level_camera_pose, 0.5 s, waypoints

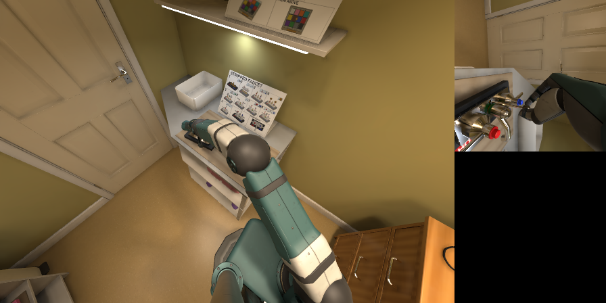R -187 650 592, 19 75 64, -96 1 27, 2, tips 16 34 124, 16 58 125, 7 44 64. Base. Head 35 57. Camera 814, 0 84 55, 100 0 0
R453663398519575564404501527002t500500500i500500500m500500500 B500500500 E500500

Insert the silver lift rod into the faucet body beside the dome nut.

R453663399519574564404501527000t500504499i500496499m500500502
